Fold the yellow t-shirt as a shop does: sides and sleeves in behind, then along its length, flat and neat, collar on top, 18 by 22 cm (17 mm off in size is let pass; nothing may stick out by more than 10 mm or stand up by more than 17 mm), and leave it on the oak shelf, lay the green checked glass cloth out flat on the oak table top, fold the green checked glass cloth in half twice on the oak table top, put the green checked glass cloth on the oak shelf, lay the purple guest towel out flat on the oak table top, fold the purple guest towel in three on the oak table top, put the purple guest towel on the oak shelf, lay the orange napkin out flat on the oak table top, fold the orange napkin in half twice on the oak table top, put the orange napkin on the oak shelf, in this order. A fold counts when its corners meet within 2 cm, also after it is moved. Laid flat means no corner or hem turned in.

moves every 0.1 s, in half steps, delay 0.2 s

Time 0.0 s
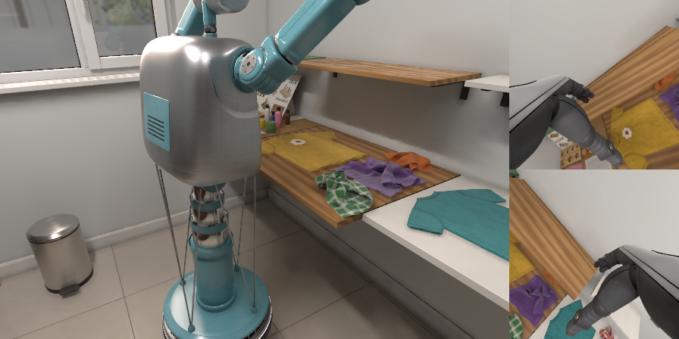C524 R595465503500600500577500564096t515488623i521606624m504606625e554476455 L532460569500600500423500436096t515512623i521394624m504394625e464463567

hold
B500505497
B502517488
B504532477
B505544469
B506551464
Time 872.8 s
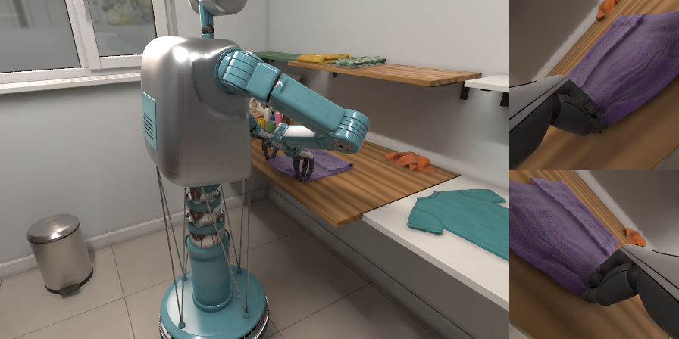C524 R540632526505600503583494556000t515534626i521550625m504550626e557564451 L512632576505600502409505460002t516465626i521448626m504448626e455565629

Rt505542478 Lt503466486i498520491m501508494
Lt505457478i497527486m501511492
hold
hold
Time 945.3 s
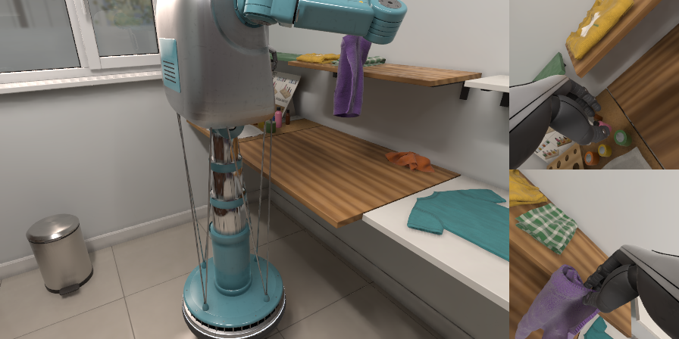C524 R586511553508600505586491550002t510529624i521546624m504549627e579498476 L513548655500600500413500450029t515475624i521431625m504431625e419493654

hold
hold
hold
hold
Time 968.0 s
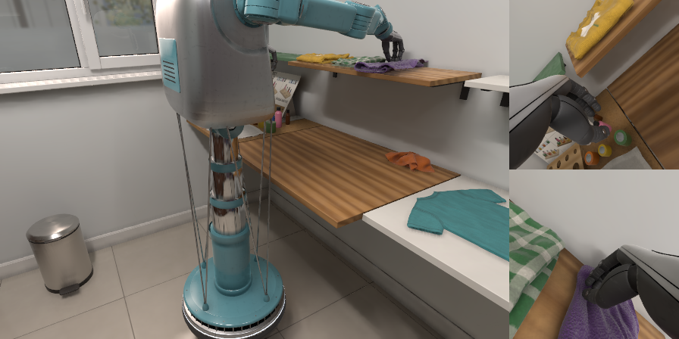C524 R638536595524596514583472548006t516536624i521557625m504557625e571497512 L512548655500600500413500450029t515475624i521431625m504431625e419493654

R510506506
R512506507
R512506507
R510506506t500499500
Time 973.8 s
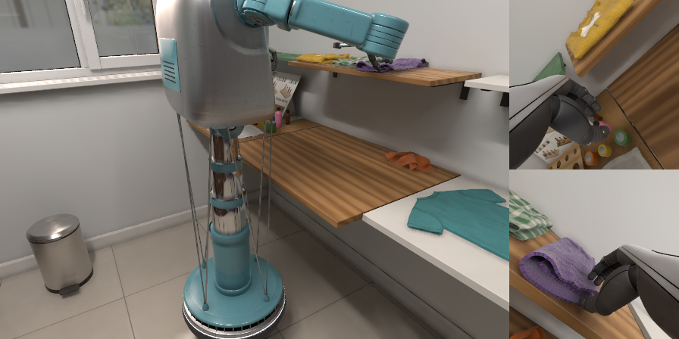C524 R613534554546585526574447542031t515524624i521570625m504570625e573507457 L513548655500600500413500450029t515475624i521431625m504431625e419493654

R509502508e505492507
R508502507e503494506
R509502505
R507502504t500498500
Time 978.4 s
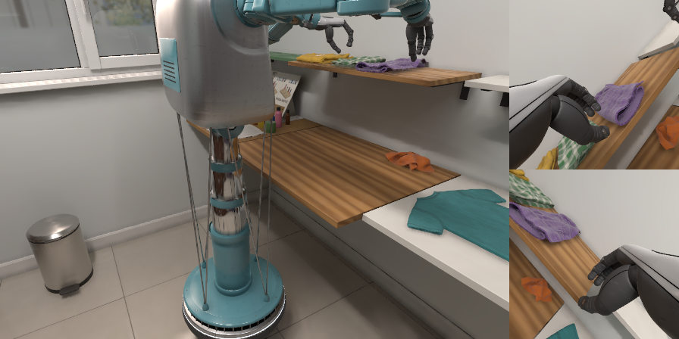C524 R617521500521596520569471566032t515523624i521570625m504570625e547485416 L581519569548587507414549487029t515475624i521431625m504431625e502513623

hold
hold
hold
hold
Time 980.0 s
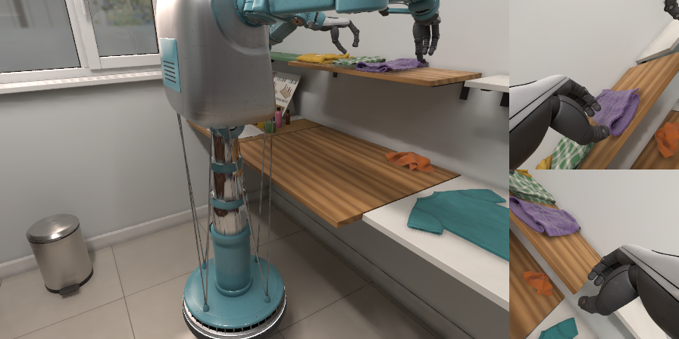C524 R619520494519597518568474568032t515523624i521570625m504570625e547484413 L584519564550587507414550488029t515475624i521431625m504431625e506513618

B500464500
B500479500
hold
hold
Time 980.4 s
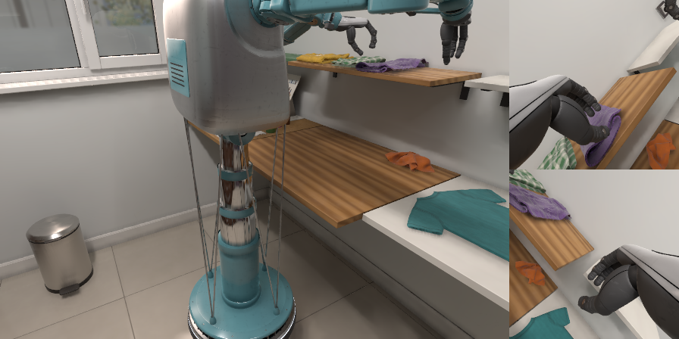C524 R629521476519596519569474568032t515523624i521570625m504570625e556484398 L594520546549587507414550489029t515475624i521431625m504431625e515513602

hold
hold
hold
hold
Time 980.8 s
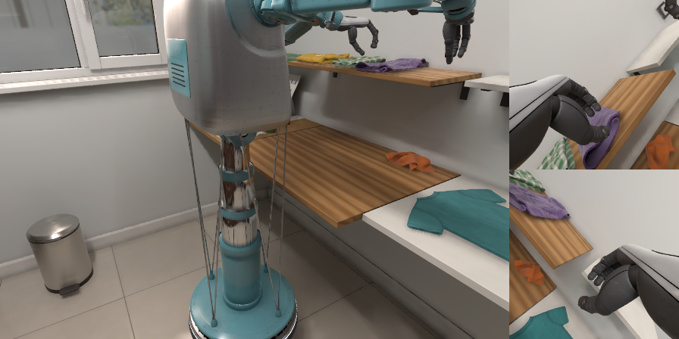C524 R629520477519596518569474568032t515523624i521570625m504570625e556484396 L594520547550587507414550489029t515475624i521431625m504431625e515513601

hold
hold
hold
hold
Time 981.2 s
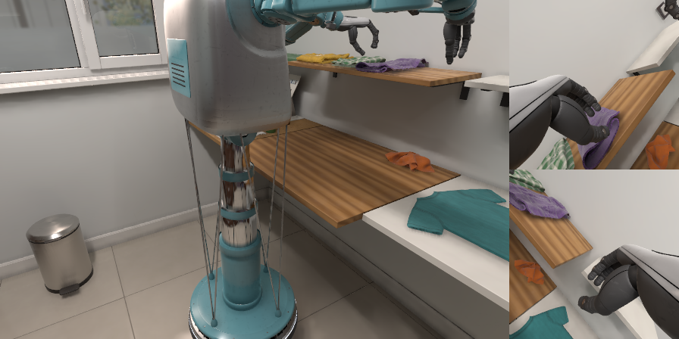C524 R629521476519596518569474568032t515523624i521570625m504570625e556484396 L595520546549587507414550489029t515475624i521431625m504431625e515513601

L507504499500498500500
L514510499500494500500
L522516498500490500500
L527518497500488500500
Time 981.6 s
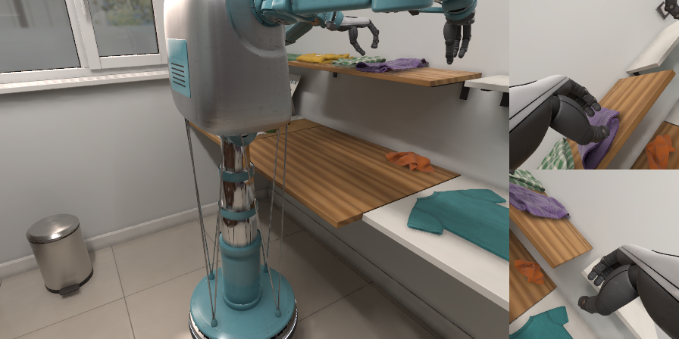C524 R629521476519596518569474568032t515523624i521570625m504570625e556484396 L595520546549587507414550488029t515475624i521431625m504431625e516513601

L530518496500488500500
L529520498500490500500
L529520498500490500500
L529518498500488500500
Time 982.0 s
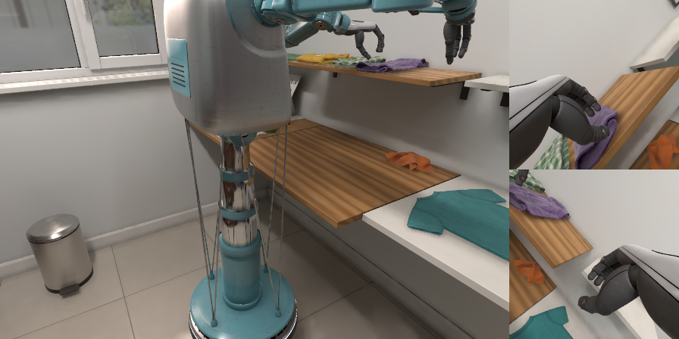C524 R629521476519596518569474568032t515523624i521570625m504570625e556484396 L601523545548587511415550481029t515475624i521431625m504431625e518514596

L530518496500488500500e516488477
L530520496501488498500e517476482
L528520500501490498500e516472484
L527522501500492500500e512474486
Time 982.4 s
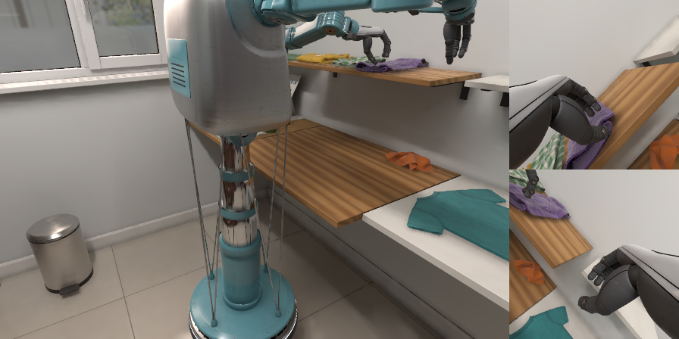C524 R629521476519597518569474568032t515523624i521570625m504570625e556485396 L607528545547587515417549474029t515475624i521431625m504431625e521514590

L525524500500494500500e512478486
L524522502500496500500e511480488
L527514506500496500500e507488488
L528508511e504494489
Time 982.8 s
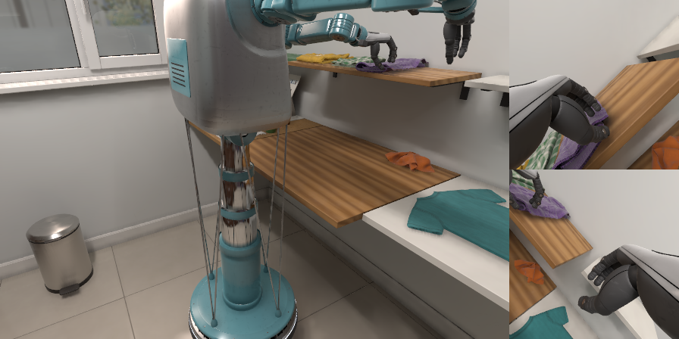C524 R629521476519596518569474568032t515523624i521570625m504570625e556484396 L613533545546587518419550469029t515475624i521431625m504431625e524508586

L526504510e503496490
L520502509e503496495
L511500504
hold
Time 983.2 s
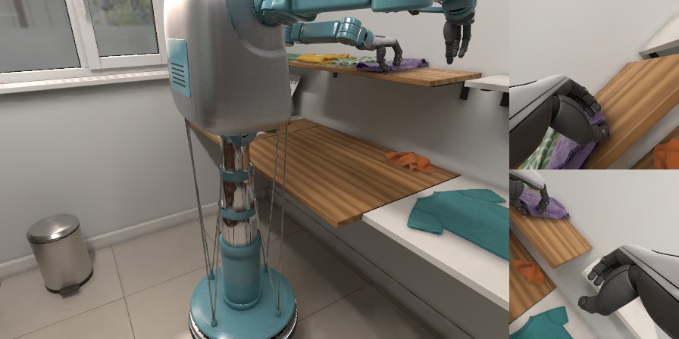C524 R629521476519596518569474568032t515523624i521570625m504570625e556484396 L618535547546587519420550468029t515475624i521431625m504431625e525506584

hold
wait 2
L502500501
L503500502
L505500503
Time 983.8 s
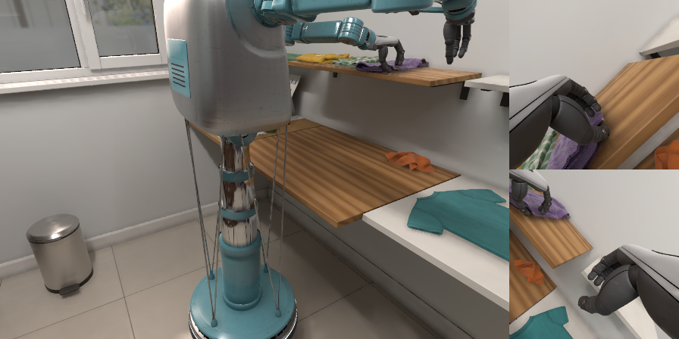C524 R629521476519596518569474568032t515523624i521570625m504570625e556485396 L620535548546587519420550468028t515475624i521431625m504431625e526506583

L505500503
L503500502
L502500501
L502500501
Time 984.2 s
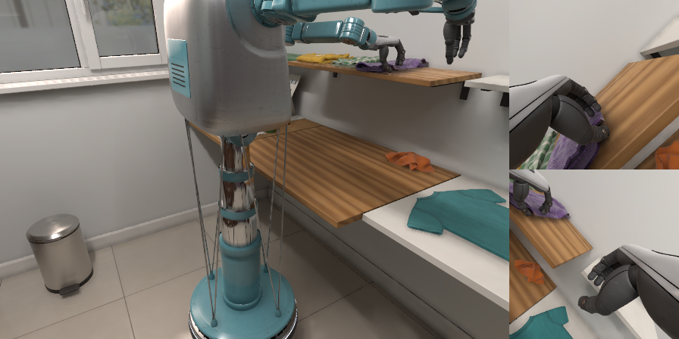C524 R629521476519596518569474568032t515523624i521570625m504570625e556485396 L621535548546587519420550468028t515475624i521431625m504431625e526506583

hold
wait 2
Lt500495500i500504500m500505500
hold
Li500504500m500505500
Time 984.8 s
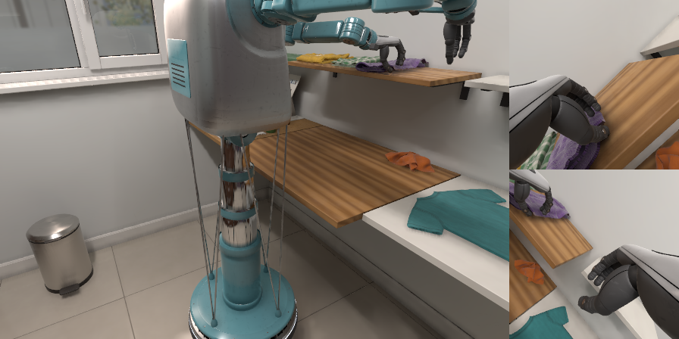C524 R629521476519596518569474568032t515523624i521570625m504570625e556485396 L621535548546587519420550468028t515475624i521432625m504431625e526506583

Lt500496500i500504500m500505500
Lt500496500i500504500m500505500
Lt500496500i500505500m500505500
Lt500496500i500505500m500505500
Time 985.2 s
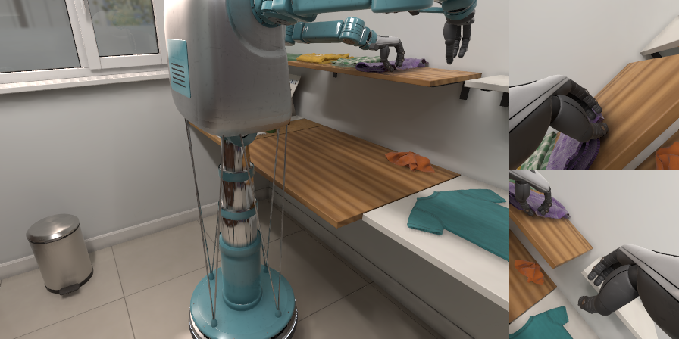C524 R629521476519596518569474568032t515523624i521570625m504570625e556485396 L621535548546587519420550468016t515469624i521437625m504438625e526506583

Lt500496500i500505500m500505500
Lt500496500i500505500m500505500
Lt500496500i500505500m500505500
Lt499495500i500505500m500506500
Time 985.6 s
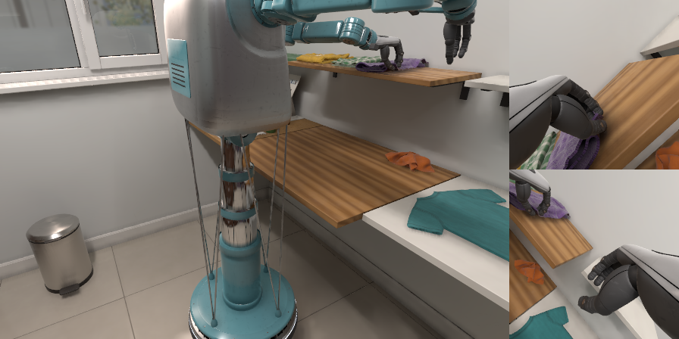C524 R629521476519596518569474568032t515523624i521570625m504570625e556485396 L621535548546587519420550468006t516465624i521443625m504444626e526506583

Lt499495500i500506500m500506500
Lt499493499i500507499m500507499
Lt500497499i500507498
Lt501480493i498512495m500508495
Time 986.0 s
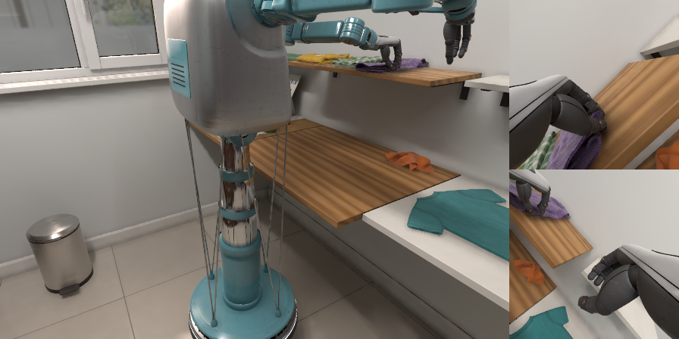C524 R629521476519596518569474568032t515523624i521570625m504570625e556485396 L621535548546587519420550468001t515464626i522446626m504448627e526506583

Lt503466485i497520490m501513492
Lt505456477i497526486m502516490
hold
hold
hold
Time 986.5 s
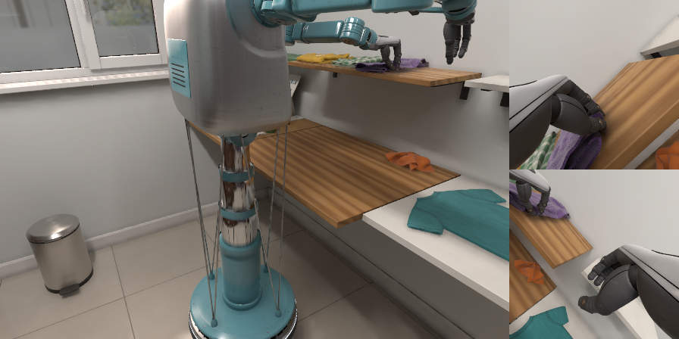C524 R629521476519596518569474568032t515523624i521570625m504570625e556485396 L621535548546587519420550468000t515463625i521448626m503449627e526506583

Li497527485
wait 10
R499500502 L500498500
R498500503 L499492502498502499500
R495500509499500502500 L498484503e500486512
R494500515 L497476505500504500500e504474514
R492500518 L497470510e499468522
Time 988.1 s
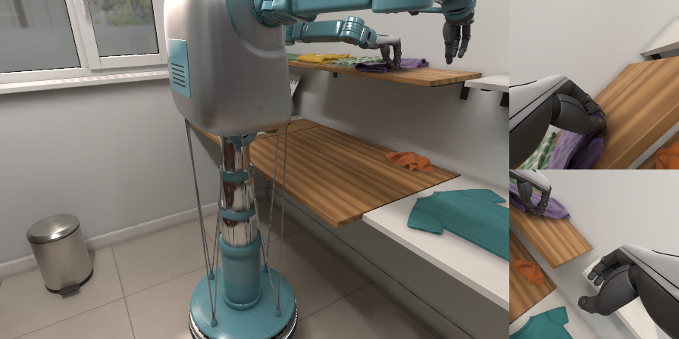C524 R629521477519597518569474568032t515523624i521570625m504570625e556485396 L621534549547587518419550468000t516462625i522448626m503450626e526506584

R491500520499500502500 L496466511500506500500e500468525
R491500520 L494466515499510502500e494478531
R491498520497500501500 L493470521499512502500e491482536
R490500522 L492472523499512502500e487486539
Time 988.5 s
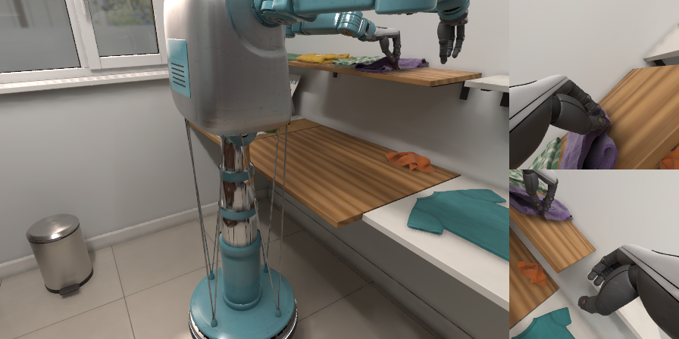C524 R627521481517597518569475568032t515523624i521570625m504570625e558485398 L620527550547587517418550472000t516462625i522448626m503450626e526500588

R489500524499498502500 L492472523501514503500
R490500522 L491472525500514504500
R490498522 L491472525498514503500
R489500524 L492472526499516502500
